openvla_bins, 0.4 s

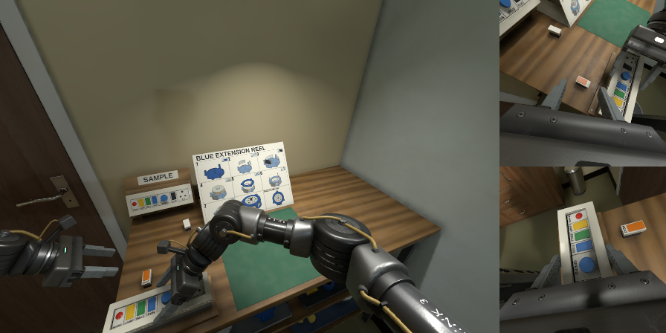R -228 342 492, -64 76 7, -35 -38 85, 83. L -371 253 510, 57 41 71, 60 39 -70, 59. Base. Camera 609, 0 -87 -49

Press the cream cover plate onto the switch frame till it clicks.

128 133 133 144 125 134 167 128 128 128 128 128 128 136 128 128 128
